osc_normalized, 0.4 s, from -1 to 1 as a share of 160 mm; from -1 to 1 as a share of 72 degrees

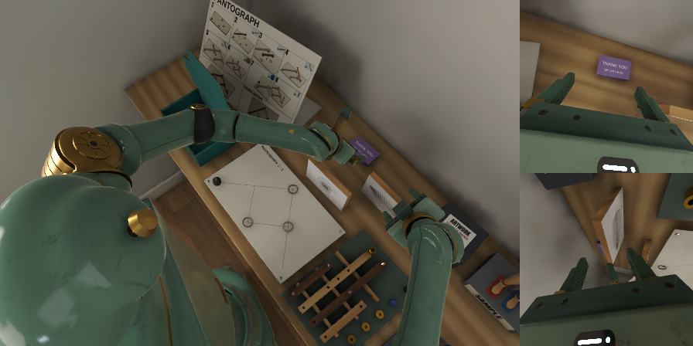R 614 -18 154, 34 56 -76, -86 -14 -49, 70. L 618 207 99, 60 13 -79, 21 -98 0, 108. Base. Camera 223 -139 955, 15 41 -90, 89 -46 -6

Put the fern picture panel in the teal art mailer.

[0.033, 0.059, -0.078, 0.000, 0.001, 0.002, -0.21, 0.003, 0.000, -0.001, 0.000, 0.000, 0.000, -0.96, 0.000, 0.000, 0.000]
